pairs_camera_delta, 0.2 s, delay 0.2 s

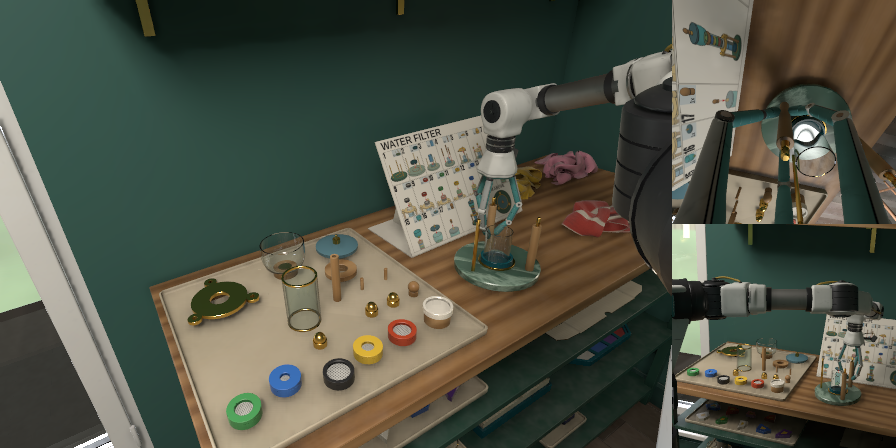R 374 13 1015, 6 88 47, 30 43 -85, 12, tips 0 -12 199, 12 6 199, -10 6 199. Base. Camera 575, -6 -88 -47

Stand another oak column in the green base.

position x=+0 y=+0 z=+0 grip=+5 thumb thumb_x=+0 thumb_y=-3 thumb_z=+0 index index_x=+3 index_y=+2 index_z=+0 middle middle_x=-3 middle_y=+2 middle_z=+1 | base forward=+0 left=+0 turn_left=+0.0
